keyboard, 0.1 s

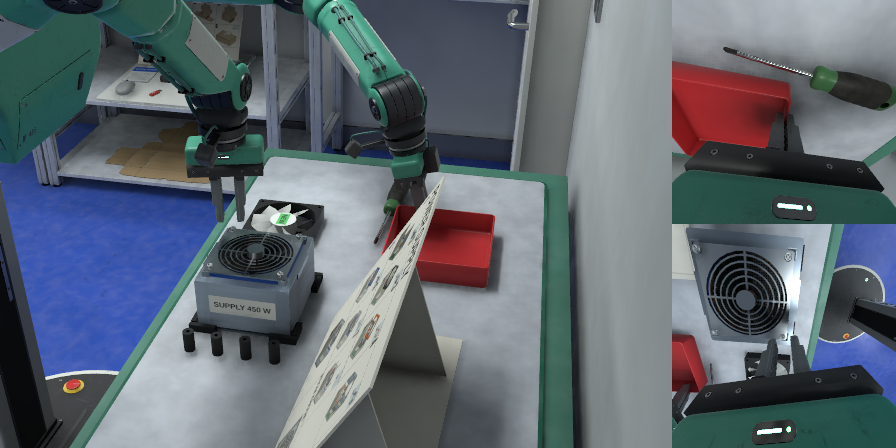R -164 659 1133, 1 100 1, -100 1 -3, 20. L 150 752 1294, 25 97 -6, 22 0 98, 2. Base. Camera 795, 0 52 86, 100 0 0

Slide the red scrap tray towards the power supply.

R> d1 f2 L> f1 x2
